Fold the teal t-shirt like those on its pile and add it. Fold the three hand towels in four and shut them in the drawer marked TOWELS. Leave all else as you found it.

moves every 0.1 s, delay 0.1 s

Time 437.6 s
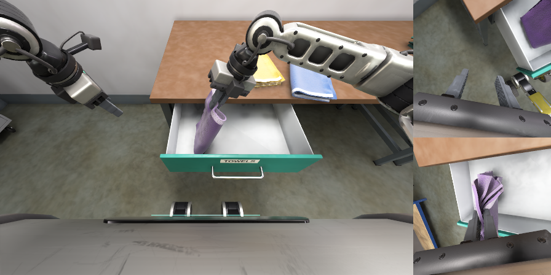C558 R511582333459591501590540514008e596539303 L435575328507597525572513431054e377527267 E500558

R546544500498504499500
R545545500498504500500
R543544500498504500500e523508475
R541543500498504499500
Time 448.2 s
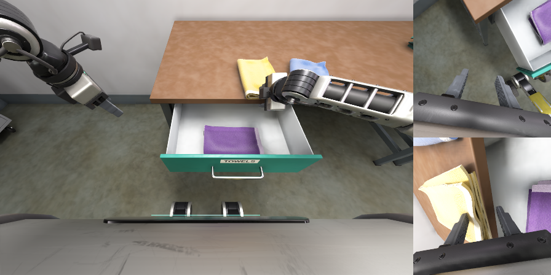C558 R558596362498575566502567425055e616546282 L435575328507597525572513431054e377527267 E500558

R501502490
R501501489
R500501490
R500502492
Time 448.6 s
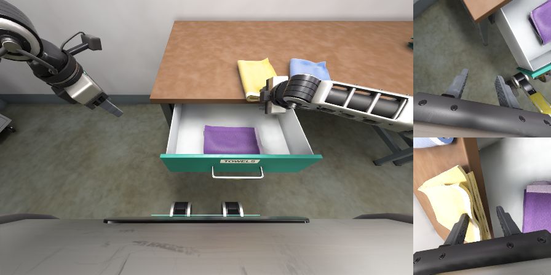C558 R558596358498574567502567426055e617546280 L435575328507597525572513431054e377527267 E500558

R500502495
hold
hold
hold
R500499502500500500488
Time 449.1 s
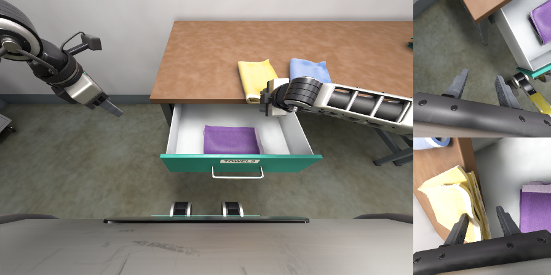C558 R558596356498574567502567426055e618546279 L435575328507597525572513431054e377527267 E500558

R500498504500500500478
R500498504
R500499503499500500490
R500499504499500500490
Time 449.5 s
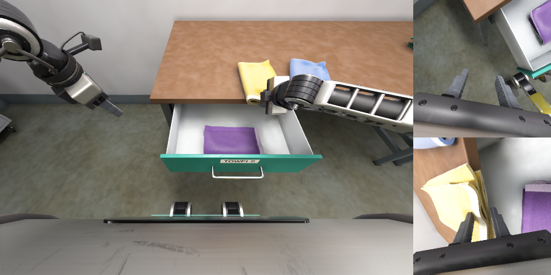C558 R558595358498574568502568426025e618546280 L435575328507597525572513431054e377527267 E500558

R500500504499500500495
R500499504
R500499503499500500490
R500499504499500500490
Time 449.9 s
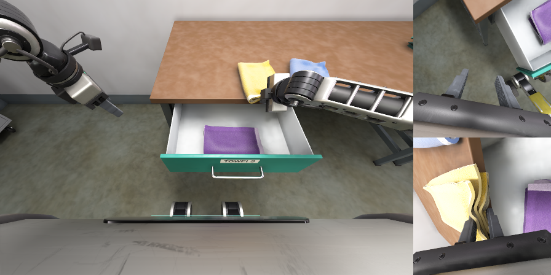C558 R558593359498574568502568426013e617546280 L435575328507597525572513431054e377527267 E500558

R500501503499500500493
R500501502499500500493
R500501501499500500495
R500502501500500499495
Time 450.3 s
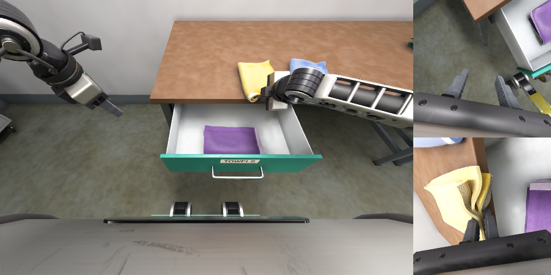C558 R558593360498574567502567426010e617545281 L435575328507597525572513431054e377527267 E500558

R500502501500500499495
hold
hold
hold
R500494500498500500500
